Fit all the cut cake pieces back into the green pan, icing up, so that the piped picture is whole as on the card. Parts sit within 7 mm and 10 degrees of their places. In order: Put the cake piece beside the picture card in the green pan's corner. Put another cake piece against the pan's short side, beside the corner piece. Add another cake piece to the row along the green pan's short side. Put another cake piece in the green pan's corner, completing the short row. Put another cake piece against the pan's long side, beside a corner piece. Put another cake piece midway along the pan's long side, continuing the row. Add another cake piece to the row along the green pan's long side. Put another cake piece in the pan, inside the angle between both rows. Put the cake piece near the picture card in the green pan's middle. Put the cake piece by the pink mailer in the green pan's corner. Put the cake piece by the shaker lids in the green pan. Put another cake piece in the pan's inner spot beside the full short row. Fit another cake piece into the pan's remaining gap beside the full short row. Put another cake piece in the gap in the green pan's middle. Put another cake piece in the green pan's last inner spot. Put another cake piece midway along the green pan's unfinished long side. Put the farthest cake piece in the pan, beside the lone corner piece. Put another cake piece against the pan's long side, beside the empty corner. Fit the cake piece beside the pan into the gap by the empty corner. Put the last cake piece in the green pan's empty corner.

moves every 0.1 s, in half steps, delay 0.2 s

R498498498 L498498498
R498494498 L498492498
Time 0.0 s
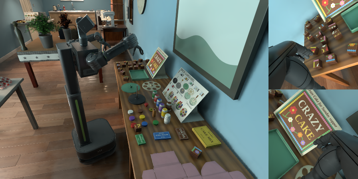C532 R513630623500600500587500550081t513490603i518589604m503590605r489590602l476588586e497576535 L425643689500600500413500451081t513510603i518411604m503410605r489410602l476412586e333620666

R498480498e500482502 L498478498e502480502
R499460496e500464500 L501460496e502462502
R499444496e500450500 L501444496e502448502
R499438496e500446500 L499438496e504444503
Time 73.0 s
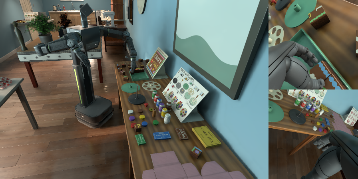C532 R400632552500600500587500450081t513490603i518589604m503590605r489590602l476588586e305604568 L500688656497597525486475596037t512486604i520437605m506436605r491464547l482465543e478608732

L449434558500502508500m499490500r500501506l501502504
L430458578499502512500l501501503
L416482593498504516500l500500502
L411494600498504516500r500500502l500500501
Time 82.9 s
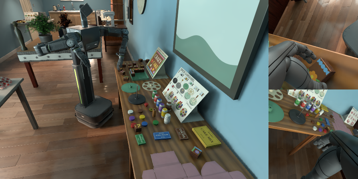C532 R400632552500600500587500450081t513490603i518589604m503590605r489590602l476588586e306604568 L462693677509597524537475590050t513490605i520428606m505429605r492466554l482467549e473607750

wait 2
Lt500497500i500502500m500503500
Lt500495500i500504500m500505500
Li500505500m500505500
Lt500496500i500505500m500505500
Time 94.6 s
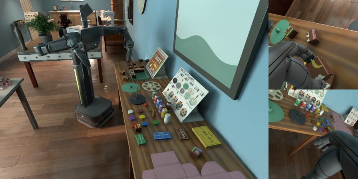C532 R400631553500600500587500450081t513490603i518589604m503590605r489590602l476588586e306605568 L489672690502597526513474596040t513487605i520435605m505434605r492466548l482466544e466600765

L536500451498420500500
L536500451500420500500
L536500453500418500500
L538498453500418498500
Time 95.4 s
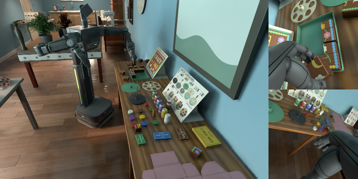C532 R400631552500600500587500450081t513490603i518589604m503590605r489590602l476588586e306605568 L501672673479596517428473564040t513487605i520435605m505434605r492466548l482466544e475601749

L535512455500418498500
L533522456500422498500
L530534460500428498500
L524538467500440498500t501492499r500499499l500499499
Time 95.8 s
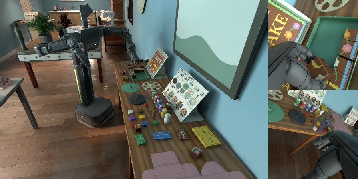C532 R400631552500600500587500450081t513490603i518589604m503590605r489590602l476588586e306605568 L508674664474596504405473517040t513487605i520435605m505434605r492466548l482466544e478604737

L518536475500456498500
L509524486500472498500
L503512495
hold
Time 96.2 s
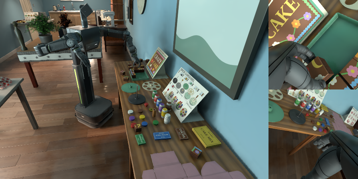C532 R400632552500600500587500450081t513490603i518589604m503590605r489590602l476588586e306605568 L512679658474596497404474490040t513487605i520435605m505434605r492465547l482465543e479608727

hold
hold
hold
L501514502500500498500
L503530503e499508487
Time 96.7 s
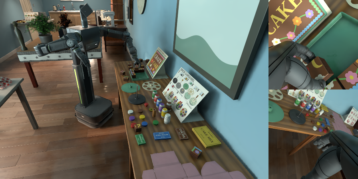C532 R400632552500600500587500450081t513490603i518589604m503590605r489590602l476588586e306605568 L512681658475597496404474486039t513487605i520435605m505434605r492465547l482465543e479609726

L501546502
L499550504
L495544505
L492532508
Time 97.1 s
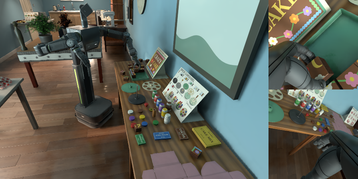C532 R400632552500600500587500450081t513490603i518589604m503590605r489590602l476588586e305605568 L513687658475597496404475486039t513487605i520435605m505434605r492465547l482465543e479611724

L492520508
L494510507
hold
hold
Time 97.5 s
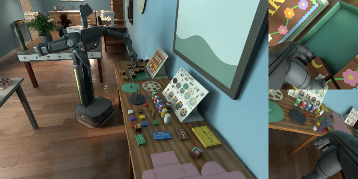C532 R399631552500600500587500450081t513490603i518589604m503590605r489590602l476588586e305605568 L512691659475597496404475486040t513487605i520435605m505434605r492465547l482465543e478613724

hold
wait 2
Lt500496500i500502500m500502500
L499498504t499500500i500501500m500501500
L501494504t500501500i500499500m500499500
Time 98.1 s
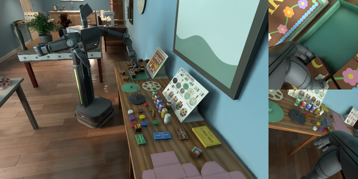C532 R400632552500600500587500450081t513490603i518589604m503590605r489590602l476588586e306605568 L512692659475597496404475486040t514487605i520435605m505434605r492465547l482465543e478614724

L503488503t500502500i500498500m500498500
L501474502t500502500i500497500m500497500
L497458503500502500500t500503500i500497500m500497500
L500436510500510500500t500507500i500493500m500493500r500501503l500501502
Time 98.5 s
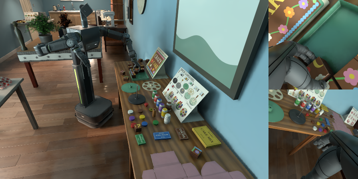C532 R400632552500600500587500450081t513490603i518589604m503590605r489590602l476588586e305605568 L512690659475597496404475486044t513489605i520433605m505432606r492465547l482465543e478613725

L505422522500522500500l501502503
L516434539500538500500t499504500l500502504e499460555
L523458553500554500500r500500505l500501502e496466561
L529482562500564500500l500500501
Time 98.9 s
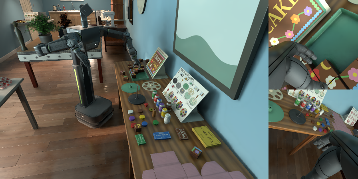C532 R400632552500600500587500450081t513490603i518589604m503590605r489590602l476588586e305605568 L513679662475597499403475497056t513495605i521426606m505426606r492466550l482467546e479607731

L530492567500570500500l500500501
L531498569500572500500r500500502
L531498571500572500500i499500500l500500501
L531498571499572498500l500500501
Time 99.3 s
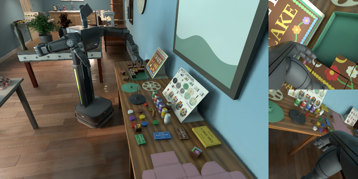C532 R400631552500600500587500450081t513490603i518589604m503590605r489590602l476588586e306605568 L518677673476597509410475535057t512495605i520426605m505426606r492466554l482467547e477604743

L531498571499572498500l501500501
L531498571500572498500l501500502
L531500571500572498500
L529508570500574498500e496508509
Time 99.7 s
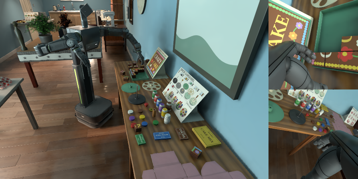C532 R400631553500600500587500450081t513490603i518589604m503590605r489590602l476588586e306605568 L524676686483597518433475570057t512495605i520426605m505426606r492466555l482467548e474604751

L529520568500572500500l500500501
L528534566500568500500
L523542559500562500500
L518540545500548498500
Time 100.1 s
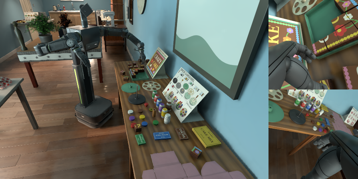C532 R400631553500600500587500450081t513490603i518589604m503590605r489590602l476588586e305604568 L529680698491597524468475591057t512495605i520426605m505426606r492466555l482467550e473606752

L511532531500534498500
L504520517500518498500
hold
hold
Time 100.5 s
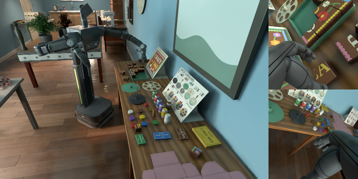C532 R400632553500600500587500450081t513490603i518589604m503590605r489590602l476588586e305604568 L532685704497597525489475596057t512495605i520426605m505426606r492466555l482467550e473611748

hold
hold
L500520500
L500538498
L500546500
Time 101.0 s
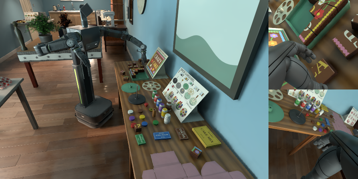C532 R400631553500600500587500450081t513490603i518589604m503590605r489590602l476588586e305604568 L532687704498597525491475596057t512495605i520426605m505426606r492466555l482467550e473612748

L500538500
L498524501
hold
hold
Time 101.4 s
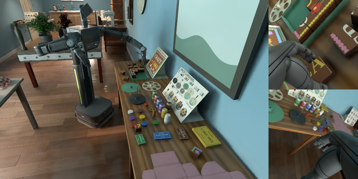C532 R400631552500600500587500450081t513490603i518589604m503590605r489590602l476588586e305604568 L533693704498597525491475596057t512495605i520426605m505426606r492466555l482467550e473616745

hold
Lt500498500i500502500m500503500
L500498500t500496500i500504500m500505500
Li500504500
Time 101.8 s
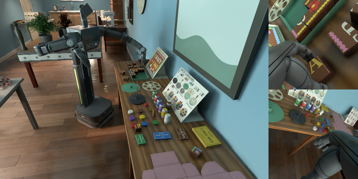C532 R400631553500600500587500450081t513490603i518589604m503590605r489590602l476588586e305604568 L533694704498597525491475596055t513495605i519427605m505427606r492466555l482467550e473616745

Lt500497500i500504500m500505500
Lt500497500i500504500m500505500
Lt500497500i500505500m500505500
Lt500496500i500505500m500506500
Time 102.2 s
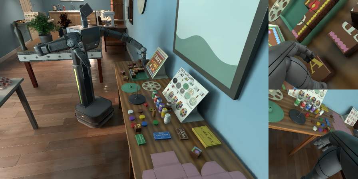C532 R400631553500600500587500450081t513490603i518589604m503590605r489590602l476588586e305604568 L533694704498597525491475596046t513491605i519432605m505433606r492466555l482467550e473616744

Lt500501500i500505500m501501500
Li500505500
Lt500497500i500501500m500502499
Lt501490499i500501499m500505498r500500498l500500498
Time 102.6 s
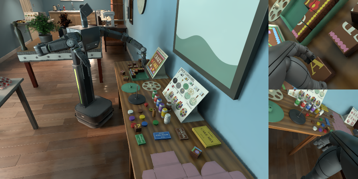C532 R400631553500600500587500450081t513490603i518589604m503590605r489590602l476588586e305604568 L533694704498597525491475596044t513492605i520436606m505435606r492466555l482467550e473616744

Lt501489499
L498494501i500504499m500505499r500500497
L498476501t500492499i500505500m500506499l501500498
L498450500r500500498
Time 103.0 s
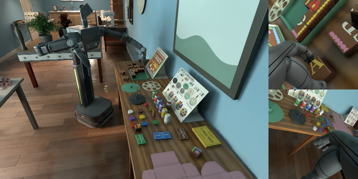C532 R400631553500600500587500450081t513490603i518589604m503590605r489590602l476588586e305604568 L533694704498597525491475596040t513488604i520435605m506436605r492466553l482467548e473616744

L497418495500496500500r500500498l501500498e502454527
L494398488500490500500r500500498l500500498e501444531
L490400473500476500500
L484416453500460502500r500500498l500500498
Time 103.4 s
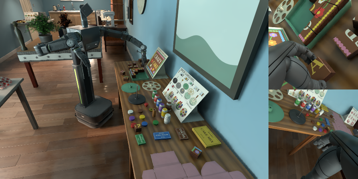C532 R400631553500600500587500450081t513490603i518589604m503590605r489590602l476588586e305604568 L532680703498597525487475596038t513488604i520437605m506437605r492466550l483467546e473609749

L477448433500444502500
L474474418500432502500
L470492409498426500500t500491499i499505499m500506499r499499499l500499499
L470498407498422500500e517484463
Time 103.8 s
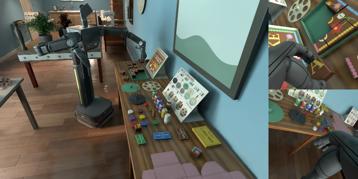C532 R400631553500600500587500450081t513490603i518589604m503590605r489590602l476588586e305604568 L529672691489597523456474586037t513487604i520437605m506438605r492466549l482467544e474603751

L469498406498422500500
L468498408498422500500
L469498406498422500500r500499499l500499500
L470500409498422500500
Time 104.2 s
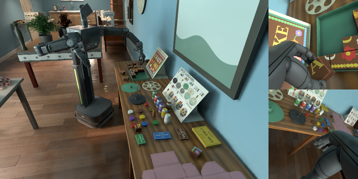C532 R400631552500600500587500450081t513490603i518589604m503590605r489590602l476588586e306604568 L524672676481597517426474562036t513487604i519438605m506438605r491466548l482466544e476601744

L470506409500422500500
L470516411500422500500
L469528415500426500500e508518395
L473536424498432500500
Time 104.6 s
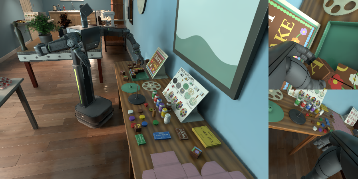C532 R400631552500600500587500450081t513490603i518589604m503590605r489590602l476588586e306604568 L519673660475597506406474521036t513487604i519438605m506439605r491465548l482465544e479602730

L479536442498448500500
L484530461499466498500
L492518482500482498500
hold
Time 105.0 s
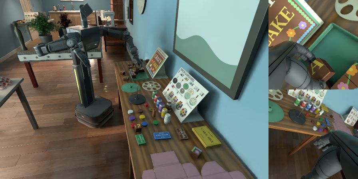C532 R400632552500600500587500450081t513490603i518589604m503590605r489590602l476588586e305605568 L515679648475597497404475489036t513487604i519438605m506439605r491465548l482465544e479606715

hold
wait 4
L499498504
hold
hold
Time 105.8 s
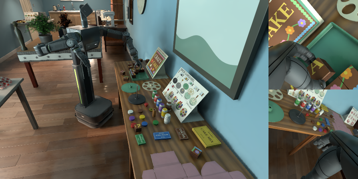C532 R400632552500600500587500450081t513490603i518589604m503590605r489590602l476588586e305605568 L515680647475597497404475486036t513487604i519438605m506439605r491465548l482465544e479607713

hold
L499512504
L501528504498502501500
L501544504
L501548504
L495544505
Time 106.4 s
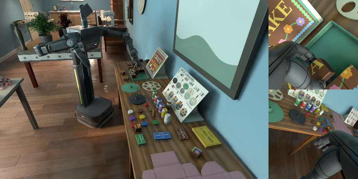C532 R400632552500600500587500450081t513490603i518589604m503590605r489590602l476588586e305605568 L515685647475597497404474487036t513487604i519438605m506439605r491465548l482465544e479609713

L490532508
L490520508
L494510507
hold
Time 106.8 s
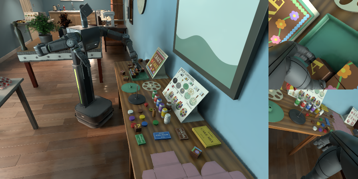C532 R400632552500600500587500450081t513490603i518589604m503590605r489590602l476588586e305605568 L514691648475597496404474487036t513487604i519438605m506439605r491465548l482465544e478613713

hold
hold
hold
hold
L500498502t500496500i500502500m500503499
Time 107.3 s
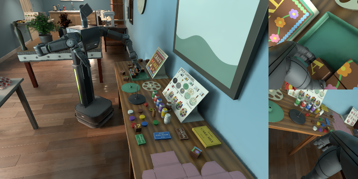C532 R400632552500600500587500450081t513490603i518589604m503590605r489590602l476588586e305605568 L514692648475597496404474487036t513487604i519438605m506439605r491465548l482465544e478613713

L501496502t500501500i500501500m500501500
L503492503i500499500m500499500
L503486503t500501500i500498500m500498500
L499472504t500502500i500497500m500497500e505478503
L497454503500502498500t500504500i500494500m500493500r500500501l500500501e506472512
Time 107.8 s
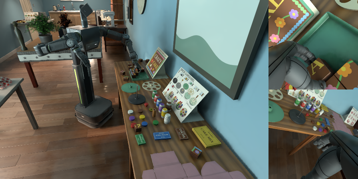C532 R400632552500600500587500450081t513490603i518589604m503590605r489590602l476588586e305605568 L515691648475597496404474487039t513489604i519437605m506438605r491465548l482465544e478613713

L505424505499510494500t500509500i500489500m500488500r500502503l500500502e509458523
L519404508500520490500i500490500r500501505l500502504e509452533
L535414516500536482500t500505500i500493500r500501503l500501503e510452535
L550438522500548475500r500500502
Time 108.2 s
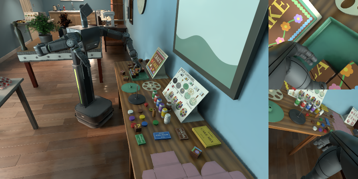C532 R400632552500600500587500450081t513490603i518589604m503590605r489590602l476588586e305604568 L515682649477597497403477490052t512494604i519429605m506429605r492466549l482465545e479606717

L558466524498554473500r500500502l500500501
L556484523496554474500l500500501
L544494521495544478500l500500501
L529498515495530485500r500500502l500500501
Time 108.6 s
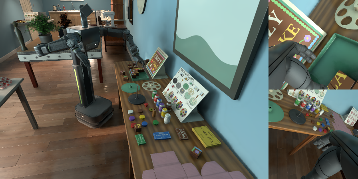C532 R400632552500600500587500450081t513490603i518589604m503590605r489590602l476588586e306605568 L524672652490600501402490517060t512497604i519425605m506425605r492466553l481466548e480602724

L516498510
L505500505499506496500l501500501
L501500502r500500501l501501501
Ll501500501
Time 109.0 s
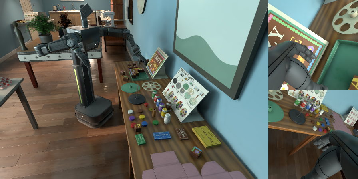C532 R400631552500600500587500450081t513490603i518589604m503590605r489590602l476588586e306605568 L530672654499600500406499534060t512497604i519425605m506425605r492466555l481466549e480602728

Ll500501501
hold
B501498500
B504495500
B507492500
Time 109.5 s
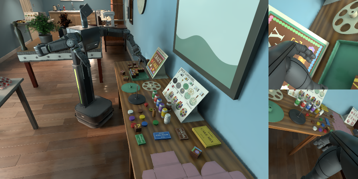C532 R400631552500600500587500450081t513490603i518589604m503590605r489590602l476588586e306605567 L530672654500600500406499535060t512497604i519425605m506425605r492466556l482467550e480602728

B510489500
B513485500
B516481500
B518478500
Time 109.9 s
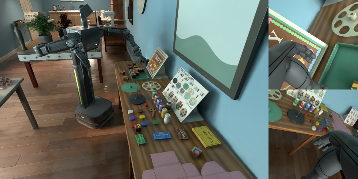C532 R401631546500600500587500450081t513490603i518589604m503590605r489590602l476588586e307605561 L531672648499600500406499535060t512497604i519425605m506425605r492466556l482467550e481602721

B521476500
B524473500
B526469500
B528466500
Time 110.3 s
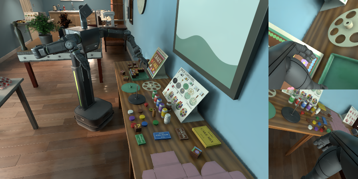C532 R403631535500600500587500450081t513490603i518589604m503590605r489590602l476588586e309605548 L533672636500600500406499535060t512497604i519425605m506425605r492466556l482467550e484602708

B531464500
B533461500
B535459500
B537457500
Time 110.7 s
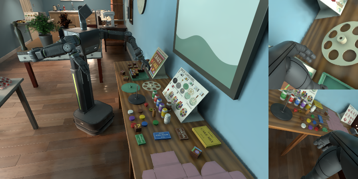C532 R406631515500600500587500450081t513490603i518589604m503590605r489590602l476588586e313605527 L537672617500600500406499535060t512497604i519425605m506425605r492466556l482467550e487602688

B539454500
B541452501
B542451501
B543449500
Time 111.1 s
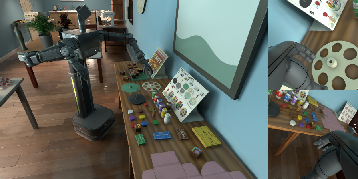C532 R412631487500600500587500450081t513490603i518589604m503590605r489590602l476588586e318605502 L542672589500600500406499535060t512497604i519425605m506425605r492466556l482467550e492602662

B545447500
B546446500
B547445500
B548444500
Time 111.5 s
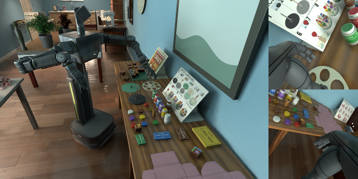C532 R417631461500600500587500450081t513490603i518589604m503590605r489590602l476588586e323605472 L547672563500600500406499534060t512497604i519425605m506425605r492466556l482467550e497602633

B548443500
B548443500
B549443500
B549443500
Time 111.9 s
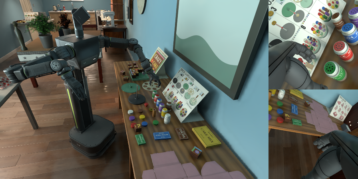C532 R423632425500600500587500450081t513490603i518589604m503590605r489590602l476588586e329605440 L553672527499600500406499534060t512497604i519425605m506425605r492466556l482467550e503602601

B549443500
B548443501
B548443501
B547444500
